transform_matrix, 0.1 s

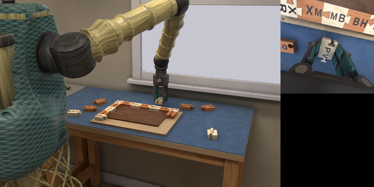R 820 -342 58, 1 0 -100, 19 98 0, 43. Base. Camera -841 -752 678, 90 29 -33, 30 -95 -1
matrix: -0.981 0.192 0.006 0.820 0.192 0.981 0.002 -0.342 -0.006 0.003 -1.000 0.058; gripper: 0.043
base: 0.000 0.000 0.000

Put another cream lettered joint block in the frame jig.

matrix: -0.985 0.174 -0.004 0.789 0.174 0.985 0.002 -0.356 0.004 0.001 -1.000 0.074; gripper: 0.033
